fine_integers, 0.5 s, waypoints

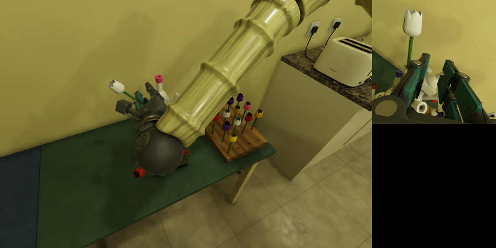R 821 -174 387, 75 -64 -19, -45 -69 57, 26. Base. Camera 506 109 706, 38 -58 -72, -82 -57 3
82131,-17370,38684,19561,-883,12744,2600,0,0,0

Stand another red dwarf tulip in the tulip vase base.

72010,-27806,39037,19912,-1028,12270,2600,-8,1,-1
